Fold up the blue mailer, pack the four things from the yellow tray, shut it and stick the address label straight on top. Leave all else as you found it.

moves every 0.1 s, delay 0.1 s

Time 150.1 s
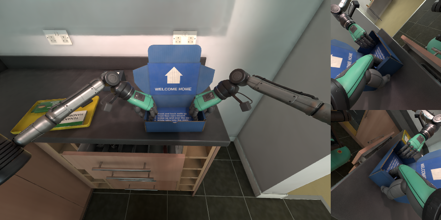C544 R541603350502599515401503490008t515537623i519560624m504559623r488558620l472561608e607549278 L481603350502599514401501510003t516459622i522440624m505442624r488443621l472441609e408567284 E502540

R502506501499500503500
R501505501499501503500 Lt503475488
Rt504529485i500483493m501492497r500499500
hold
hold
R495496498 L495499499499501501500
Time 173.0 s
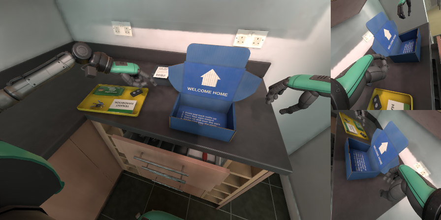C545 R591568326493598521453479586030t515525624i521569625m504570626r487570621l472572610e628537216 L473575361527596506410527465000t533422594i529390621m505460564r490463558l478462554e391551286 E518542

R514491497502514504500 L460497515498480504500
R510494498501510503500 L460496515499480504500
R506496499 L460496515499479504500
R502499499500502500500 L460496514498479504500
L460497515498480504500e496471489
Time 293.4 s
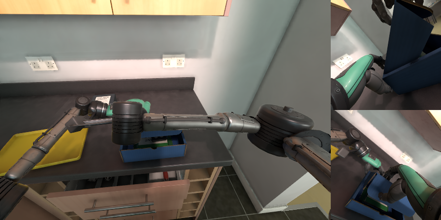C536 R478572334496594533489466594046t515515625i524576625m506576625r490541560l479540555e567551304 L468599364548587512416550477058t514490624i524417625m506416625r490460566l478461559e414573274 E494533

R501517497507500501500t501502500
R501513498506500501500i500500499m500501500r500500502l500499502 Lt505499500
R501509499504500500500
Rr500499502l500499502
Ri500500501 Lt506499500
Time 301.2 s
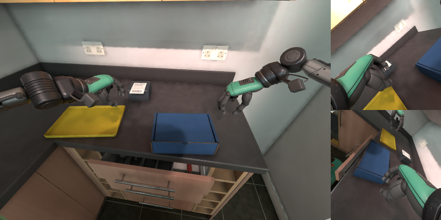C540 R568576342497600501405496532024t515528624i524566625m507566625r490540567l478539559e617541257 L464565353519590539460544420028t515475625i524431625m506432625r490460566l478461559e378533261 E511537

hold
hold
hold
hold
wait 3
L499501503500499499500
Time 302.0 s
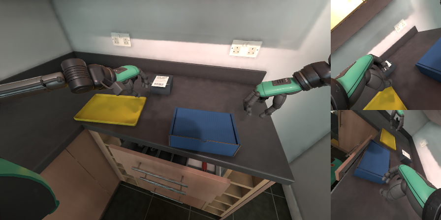C542 R580576334497600502410496543024t515528624i524566625m507566625r490540567l478539559e620540244 L478564357524590537451544425028t515475625i524431625m506432625r490460566l478461559e382533275 E518538

L496503508501497499500
L493506514502494498500
L491509519503491497500
L490512524503489496500e504514507
L490514527504487496500e506515510
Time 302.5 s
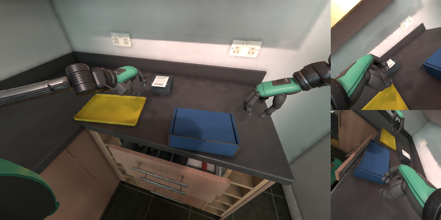C542 R580576334497600502410496543024t515528624i524566625m507566625r490540567l478539559e620540244 L475567363523588541460548422028t515475625i524431625m506432625r490460566l478461559e383536276 E518538

L491514529506487496500e508516512
L494515529508487496500e508516513
L497515528510488495500e511519514
L502513526512490495500e512517515
L506512523513493495500e514515516
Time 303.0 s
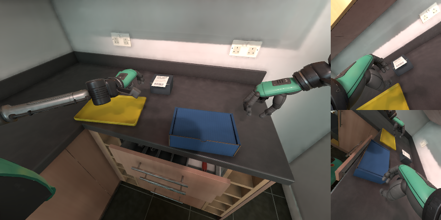C542 R580576334497600502410496543024t515528624i524566625m507566625r490540567l478539559e620540244 L472574378520580557482560422028t515475625i524431625m506432625r490460566l478461559e387544282 E518538

L512507520514496495500e515513517
L517505515514498495500e515512517
L520502510514500496500e515509516
L522500506514503496500e514507515
L522499503513504497500e513505513
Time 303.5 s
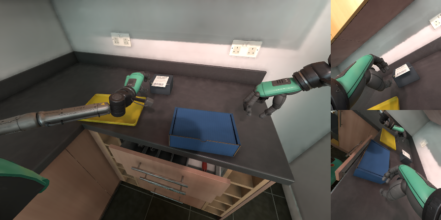C542 R580576334497600502410496543024t515528624i524566625m507566625r490540567l478539559e620540244 L479577387523563574491578438028t515475625i524431625m506432625r490460566l478461559e394550290 E518538

L519500501511505498500e511504511
L516497499508504498500e508501508
L511499499505503498500e505501505
L506499499503502499500
hold
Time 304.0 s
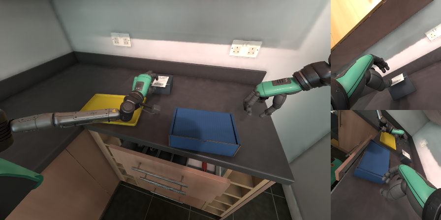C542 R580576334497600502410496543024t515528624i524566625m507566625r490540567l478539559e620540244 L487576388531550581490586451028t515475625i524431625m506432625r490460566l478461559e399552295 E518538

hold
hold
L500510506
L502521512
L503527515
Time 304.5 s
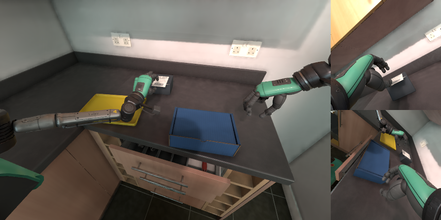C542 R580576334497600502410496543024t515528624i524566625m507566625r490540567l478539559e620540245 L488578390531549581490587451028t515475625i524431625m506432625r490460566l478461559e400553296 E518538

L503525514
L501515509
L500506503
hold
hold
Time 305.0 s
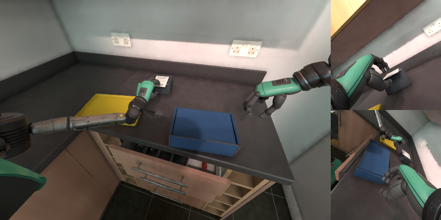C542 R580576334497600502410496543024t515528624i524566625m507566625r490540567l478539559e620540244 L489587394531549581490587451028t515475625i524431625m506432625r490460566l478461559e405558298 E518538

hold
L501503507
L503505514
L505506519
L505505520e514502510
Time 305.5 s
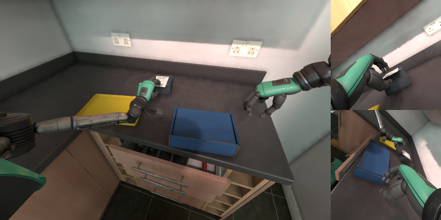C542 R580576334497600502410496543024t515528624i524566625m507566625r490540567l478539559e620540244 L489588398531549581490587451028t515475625i524431625m506432625r490460566l478461559e407559299 E518538

L504503518
L503501515499500501500
L501500509
hold
hold
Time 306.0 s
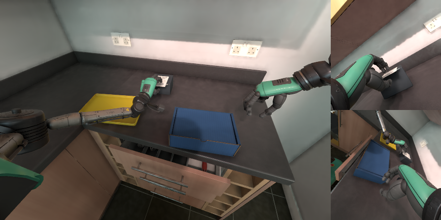C542 R580576334497600502410496543024t515528624i524566625m507566625r490540567l478539559e620540244 L491589405531550581489586450028t515475625i524431625m506432625r490460566l478461559e412559303 E518538

L500499499
hold
Lt500495500i500505500m500505500
hold
Lt500495500i500505500m500506500
Lt500495500i500505500m500505500
Lt500495500i500505500m500505500
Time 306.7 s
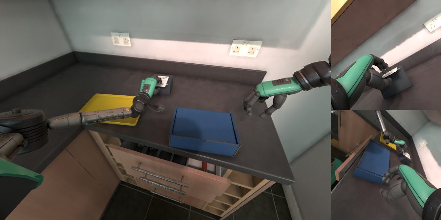C542 R580576334497600502410496543024t515528624i524566625m507566625r490540567l478539559e620540244 L491589405531550581489586450018t515470625i524436625m506437626r490460566l478461559e412559303 E518538

Lt500495500i500505500m500506500
Lt500495500i499505500m500506500
Lt500495500i499505500m500506500
Lt500495500i500506500m500505500
Lt500494500i500506500m500501499
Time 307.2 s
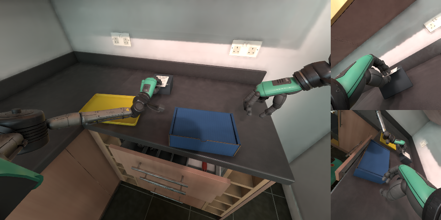C542 R580576334497600502410496543024t515528624i524566625m507566625r490540567l478539559e620540244 L491589405531550581489586450004t515463625i524444626m506445626r490460566l478461559e412559303 E518538

Lt500494498i500502499m500504498
Lt501486494i498504497m499508495r500500498l501500498
Lt502479490i498508495m499512494r500500497
Lt502478491i498508496m499512494r500500497l501500497
Lt502481492r500500497
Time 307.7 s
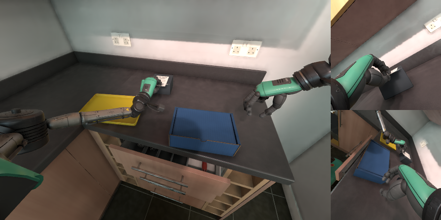C542 R580576334497600502410496543024t515528624i524566625m507566625r490540567l478539559e620540244 L491588405531550581490586451000t515460624i523447625m506446626r490460564l479461558e412559303 E518538

Li498508497m499513494r500500497l500500498
Lr500500497l500500498
Lr500500497l500499498
Ll500499498
Lr500499497l500499498
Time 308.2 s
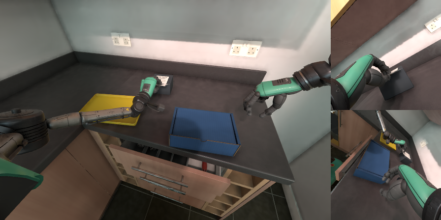C542 R580576334497600502410496543024t515528624i524566625m507566625r490540567l478539559e620540244 L491588405531549581490587451000t516459624i524448625m508446626r490460560l479460554e412559303 E518538

hold
Ll500499498
L500500497r499499499
L499494493
L498487487
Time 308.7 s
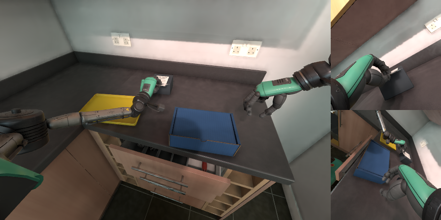C542 R580576334497600502410496543024t515528624i524566625m507566625r490540567l478539559e620540244 L491588405531550581490587451000t516459624i524448625m508446626r490459557l478459551e412559303 E518538

L497478481500500500500m497513493r500498499
L495471479
L495467480
L497468479t503483493i497509496m501509495
L501470474
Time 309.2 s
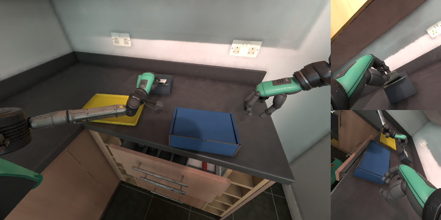C542 R580576334497600502410496543024t515528624i524566625m507566625r490540567l478539559e620540245 L489577397530550581490587451000t515458623i524447625m503449625r490457556l478458551e405554299 E518538

L506476467e487487492
L512483459e491491494
L517489454e495496496
L519493453
L519493453
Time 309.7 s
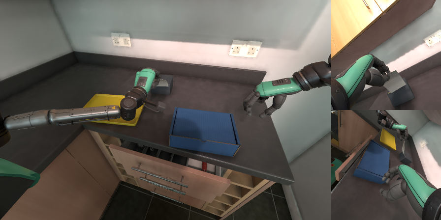C542 R580576334497600502410496543024t515528624i524566625m507566625r490540567l478539559e620540244 L493567379531550581490586451000t515458623i522447625m505449625r490457556l478458551e399549295 E518538

L519494453
L519494453t501483493
L519494453
L524494456e517512512
L532496462e529517518
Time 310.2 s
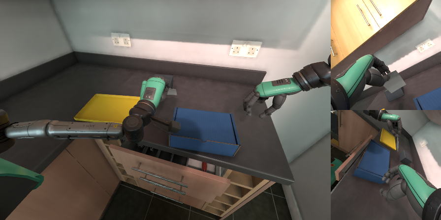C542 R580576334497600502410496543024t515528624i524566625m507566625r490540567l478539559e620540244 L502564355530550581490586451000t515458623i522447625m505449625r490457556l478458551e400553296 E518538

L540497470e540522522
L545499477e548524522
L548500481e553522520
L549500481e555520515
L543500483e549515510
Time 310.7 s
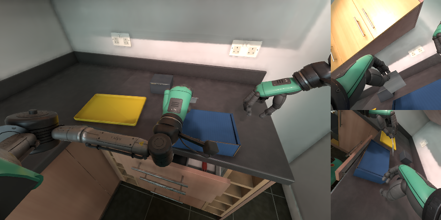C542 R580576334497600502410496543024t515528624i524566625m507566625r490540567l478539559e620540244 L522563340530550581489586450000t515458623i522447625m505449625r490457556l478458551e421563306 E518538

L533500486e538510506
L520499492
L508499496
L501500499500501499500
Lt500484493i499510496
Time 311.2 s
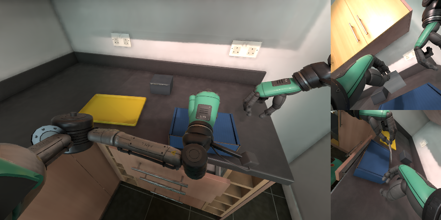C542 R580576334497600502410496543024t515528624i524566625m507566625r490540567l478539559e620540244 L537563334530550581489586450000t515458623i522447625m505449625r490457556l478458551e438568309 E518538

hold
E498500
E481501
E454503
L500500500 E427504
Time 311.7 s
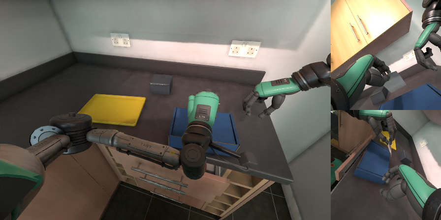C542 R579576335497600502409496542024t515528624i524566625m507566625r490540567l478539559e620540246 L535563335530550581490586450000t515459623i524448625m505449625r490457556l478458551e437568308 E517538

E416505
E428504
hold
hold
hold
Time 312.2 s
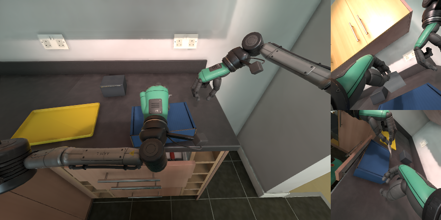C543 R538576355496600500400496508024t515528624i524566625m507566625r490540567l478539559e607540285 L497563340501550587508586450000t515459623i524448625m505449625r490457556l478458551e414568281 E497539

hold
hold
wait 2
L500504497500501501500
L500509495500503503500
L500512493500504503500
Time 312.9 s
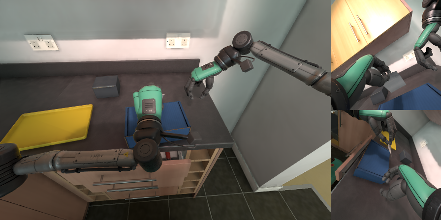C543 R535576356496600500400496506024t515528624i524566625m507566625r490540567l478539559e605540288 L494563340499550587509586450000t515459623i524448625m505449625r490457556l478458551e412568278 E495539

L500510493500504503500
L500507496
L500503498
hold
hold
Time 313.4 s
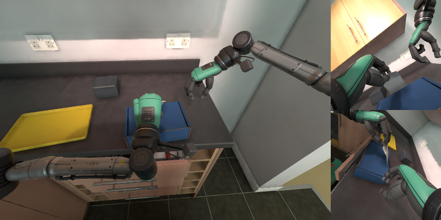C543 R535576356496600500400496506024t515528624i524566625m507566625r490540567l478539559e605540288 L494567337501550587503587450000t515459623i524448625m505449625r490457556l478458551e409568276 E495539

hold
L500501500
L500502500
L500504500
R499499499 L500506499
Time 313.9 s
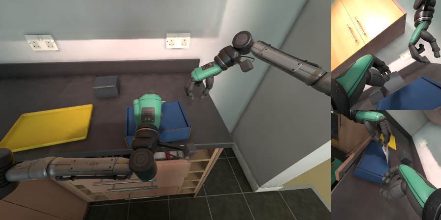C543 R535576356496600500400496506024t515528624i524566625m507566625r490540567l478539559e605540288 L494568337501550587503586450000t515459623i524448625m505449625r490457556l478458551e409568276 E495539

R490498497 L501510495
R479497495 L502514490e501505498
R466495492 L502517487e501506497
R458494491 L502518487t499484493i497510495m500508495e502507496
R452493490 L502519488e502508495
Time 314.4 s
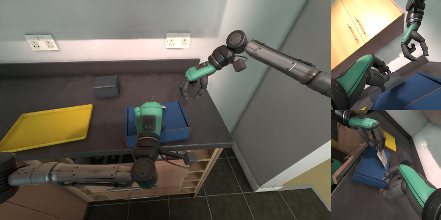C543 R527574354496600500400496506024t515528624i524566625m507566625r490540567l478539559e603539290 L495574334501550587503587450000t515459623i524448625m505449625r490457556l478458551e410570275 E495539

R453493490 L502519490
R461494491e483495512 L501519492
R471496493 L501516494
R485498496 L501510497
R495499498
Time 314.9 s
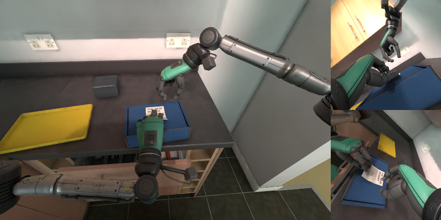C543 R507571350497600500400497506024t515528624i524566625m507566625r490540567l478539559e594537296 L496583329501550587503587450000t514459623i523448624m505449625r490457556l478458551e411574272 E495539

hold
hold
hold
hold
L501500500500498500500
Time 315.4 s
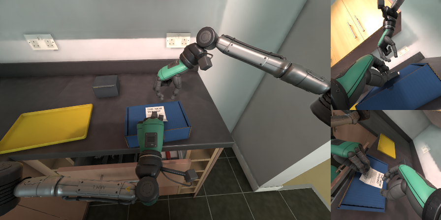C543 R505571349496600500400496506024t515528624i524566625m507566625r490540567l478539559e593537297 L496584329501550587503587450000t514459623i523448624m505449625r490457556l478458551e411575272 E495539

L502500500500495500500
L504500501500494500500
L504499501500494500500
hold
hold
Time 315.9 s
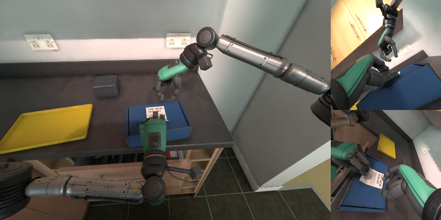C543 R505571349496600500400496506024t515528624i524566625m507566625r490540567l478539559e593537297 L497584329495550586507586450000t514459623i523448624m505448625r490457556l478458551e416577273 E495539

hold
R492501499
R485504498500499500500
R476512496
R474519496500498500500
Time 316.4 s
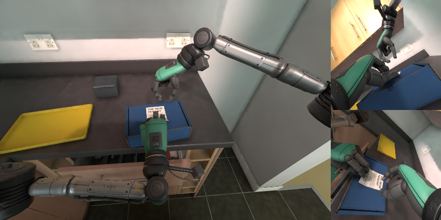C543 R502572349496600500400496505024t515528624i524566625m507566625r490540567l478539559e591538298 L497584329494550586507586450000t514459623i523448624m505448625r490457556l478458551e416578273 E495539

R481526497
R492527499
R500524499
R501516500e502504498
R500511500
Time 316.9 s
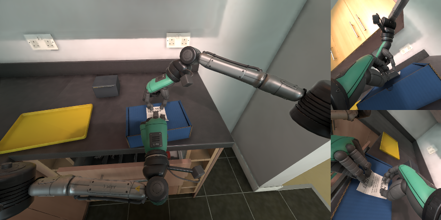C543 R495584348497600500400497503024t515528624i524566625m507566625r490540567l478539559e587543299 L497584329494550586507586450000t514459623i523448624m505448625r490457556l478458551e416578273 E495539

R500508500
Lt501484494
hold
hold
Lt500492497i499505498m500504498
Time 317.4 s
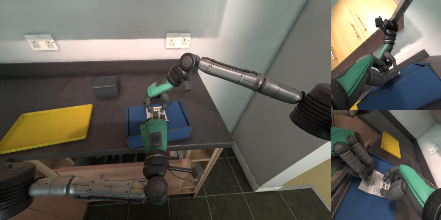C543 R495587348496600501400496504023t515528624i524566625m507566625r490540567l478539559e587544299 L497584330494550586507586450000t514459623i523448624m505448625r490457556l478458551e416578273 E495539

Lt500500499i500501500m500501500
Rt500499500 Lt500501500i500499500m500499500
Rt500499501 Lt500501500i500498500m500498500
Lt500502500i500497500m500497500
Rm499500500 Lt500502500i500497500m500497500
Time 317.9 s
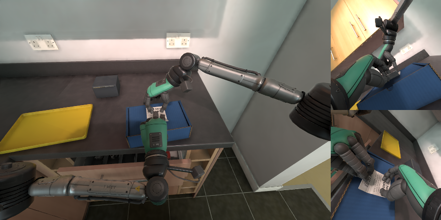C543 R495587348496600501400496503023t515528624i524566625m507566625r490540567l478539559e587544299 L497584329494550586507586450000t514461624i523447624m505447625r490457556l478458551e416578273 E495539

R500503500t500498500 Lt500507500i500494500m500492500r500502503l500501501
Lt501508501i500494501m501493500r500501503l501502505
Rm501500500 Lt501508500i501495501r500502506l500501504
Rm501500500 Lt501506500r500500504l500501503
Lt502504500i500498500r500500502l500500502
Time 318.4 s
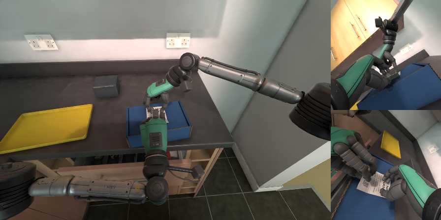C543 R495587348497600500400497504024t515527624i524566625m506566625r490540567l478539559e587544299 L497584329494550586507586450016t514470624i523440625m506439625r490458560l478460555e416578273 E495539

Lt502501500i500499500r500500502
Rt499498501 L501499498r500500502l501500502
L502499494t502498500r500500502
L503496489r500500502l500500502
L502491485t501497500l500500502
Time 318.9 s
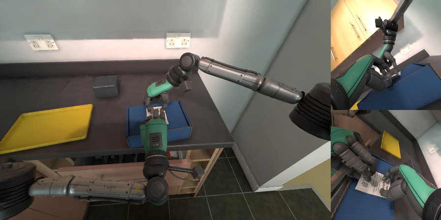C543 R495587348497600500400497504024t516527625i524566625m507566625r490540567l478539559e587543299 L497584329493550586507587450020t515473624i524438625m506438625r490459564l479461558e416578273 E495539

L496484487t500496500r500501501e495504493
Rt496499500 L484477493r500501501e484499490
Rt495498500 L470477503t499494499e471489489
L458482514t498492499e460478487
Rt494495500 L450487521t497490498e454472482
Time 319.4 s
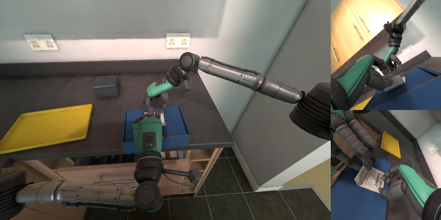C543 R495586348496600500400496504021t518530624i524566625m507566625r490540567l478539559e587543299 L491577325494550586507586450022t518475626i524438625m506438625r490460566l478461560e411577270 E495539

Rt496494501 L447489523t496489498e454469477
L447491523t495495498e458468474
Rt500494501 L447492524t493498499e463467472
L449492523t496500500e468468472
Rt501494501 L450492523499499500500t498502500e473469472
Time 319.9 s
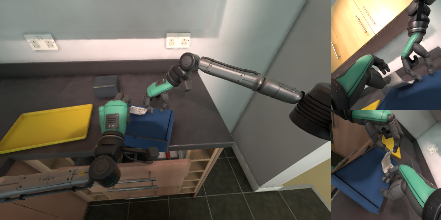C543 R495587348496600500400496504022t513529624i524566625m507566625r490540567l478539559e587544299 L467571336494550586507587450011t514464623i524438625m506438625r490460566l478461560e389562259 E495539

L457492520t499503500
Rt501494502 L468494515t500503500
Rt501494502 L481497508t501503501
L492498504t502503501
Rt502493501 Lt502502501
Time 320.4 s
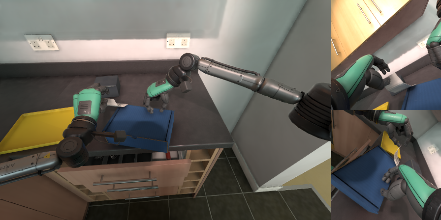C543 R495587348496600501400496503023t514529624i524566625m507566625r490540567l478539559e587544299 L448568345493551586507586450015t512468624i524438625m506438625r490460566l478461560e380551248 E495539

Rt502493501
L501500500t501501500
Lt501500500
Rt502493501 Lt501500500
L501500500
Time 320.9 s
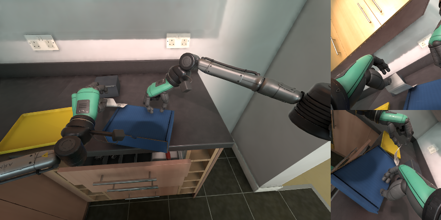C543 R495587348496600501400496503024t514527624i524566625m507566625r490540567l478539559e587544299 L447568345493551586507586450017t515470624i524438625m506438625r490460566l478461560e380551248 E495539

hold
hold
L501500500
Rt502496501
Rt501497501
Lt500499500i500502500m500502500
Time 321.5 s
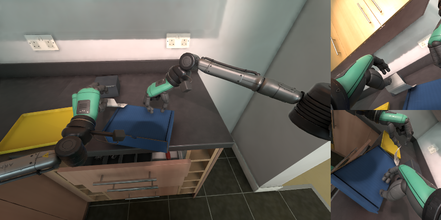C543 R495587348497600501400496503026t515525624i524566625m507566625r490540567l478539559e587544299 L447568345493551586507586450017t515470624i524438625m506438625r490460566l478461560e380551248 E495539

Rt501498501 L500500501i500504500m500505500
Rt501499501 Li500504500
Li500505500m500505500
Li500505500m500505500
Rt501499500 Li500505500m500505500
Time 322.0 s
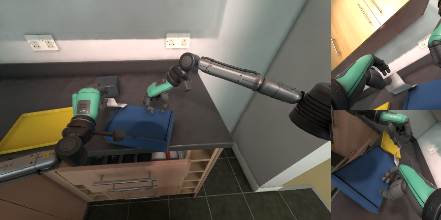C543 R495587348497600501400497503026t515525625i524566625m507566625r490540567l478539559e587543299 L447568345493551586507586450011t515469624i524443625m506443625r490460566l478461560e380551248 E495539

Rt501500500 Li500505500m500505500
Lt500496499i499501499m500500499
Lt500492498i499501499m500501498r500500498l501500498
Rt500501500 Lr500500497
Lt500494499i500501500m500502500r500500497l501500497
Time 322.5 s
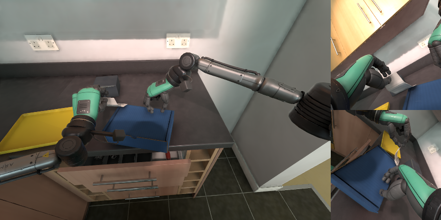C543 R495587348497600501400497503026t515526625i524566625m507566625r490540567l478539559e587543299 L447568345493551586507586450002t515465624i523448625m506448624r490460565l479461559e380551248 E495539

Rt500501499 Lr500500497
Lt500498500r500500497l500500498
Rt500502499 Li500502500m500502500l500500498
Rt500502500 Lm500502499r500499498l500499498
hold
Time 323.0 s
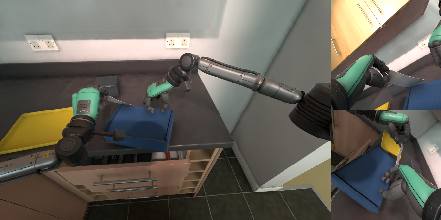C543 R495587348497600500400497504025t515526624i524566625m507566625r490540567l478539559e587544299 L447568345493551586507586450000t516461623i523449625m506450624r490460561l479460555e380551248 E495539

Lt500498500m500501500
Rt500502500
Rt500503500 Li500502499
Lt500497499m500502499
Lt500496499i499502499
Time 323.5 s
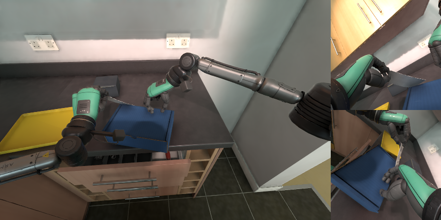C543 R495587348497600500400497504025t515526624i524566625m507566625r490540567l478539559e587544299 L447568345493551586507586450000t515461624i524450625m506451625r490459560l479459554e380551248 E495539

Li499502500
Lt500495498i499503499m500503499r499499499l500500499
Lt500494498i499504499r500499498l500499498
Rt500503499 L499500501r500499498
Rt500504499 Lr500499498
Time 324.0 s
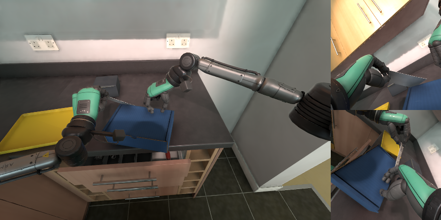C543 R495587348497600500400497504025t515526625i524566625m507566625r490540567l478539559e587543299 L447568345493551586507586450000t515461624i523450625m506451625r490458559l478459553e380551248 E495539

Lm499503498l500500499
hold
Rt500504500
hold
R499505500
